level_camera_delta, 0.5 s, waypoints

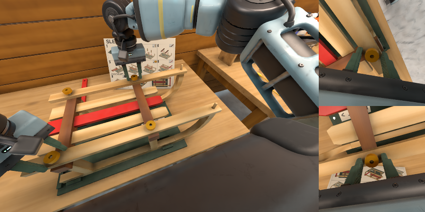R -110 288 388, 0 100 0, -96 0 -30, 42. L -271 289 64, 0 100 0, -40 0 -92, 42. Base. Head -20 52. Camera 514, 0 79 62, 100 0 0

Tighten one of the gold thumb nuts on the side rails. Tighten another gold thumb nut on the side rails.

R500500500500379500500 L500501500500380500500 B500500500
